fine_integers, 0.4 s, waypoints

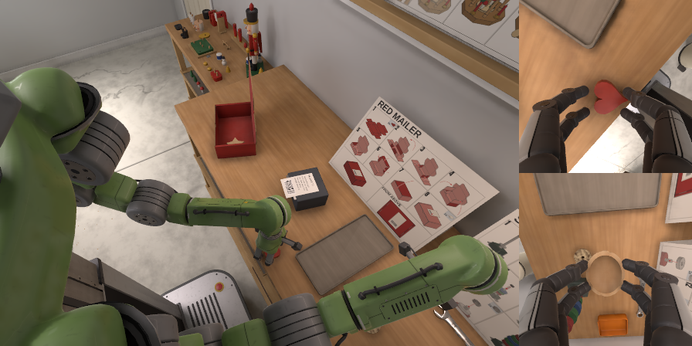R 590 -285 151, 0 0 -100, 100 0 0, 46, tips 18 -31 146, 18 31 146, -18 29 146, -18 -30 146. L 370 2 24, 0 0 -100, -82 -57 0, 48, tips 18 32 147, 18 -32 147, -18 -32 147, -18 32 147. Base. Camera 236 -253 870, 23 52 -82, 89 -45 -4
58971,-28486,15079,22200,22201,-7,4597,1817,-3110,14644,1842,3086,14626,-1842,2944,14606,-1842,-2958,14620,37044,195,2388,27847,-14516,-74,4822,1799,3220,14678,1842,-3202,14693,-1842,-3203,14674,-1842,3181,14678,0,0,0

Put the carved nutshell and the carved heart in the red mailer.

58943,-28474,15103,22193,22194,-16,3107,1854,-2144,14428,1942,1521,14274,-1742,1546,14224,-1742,-1559,14235,37015,214,1486,27845,-14520,-23,4803,1799,3202,14675,1842,-3257,14699,-1842,-3179,14674,-1842,3180,14677,-4,21,2
